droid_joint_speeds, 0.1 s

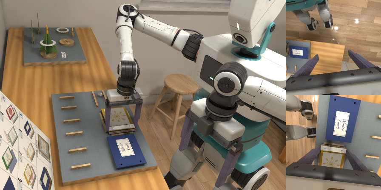R joints 111 56 -123 124 -88 71 -10, 371 -241 55, 0 0 -100, 96 -27 0, 107. L joints 121 44 -97 108 -64 97 -116, 400 183 260, 0 0 -100, 0 100 0, 128. Torso joints 328. Base. Camera 872 478 792, -53 -65 -55, -82 56 12

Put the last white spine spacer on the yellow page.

[0.00, 0.00, 0.00, 0.00, 0.00, 0.00, 0.00, 0.20, 0.00, 0.00, 0.00, 0.00, 0.00, 0.00, 0.00, 0.00, 0.000, 0.000, 0.000, 0.00]
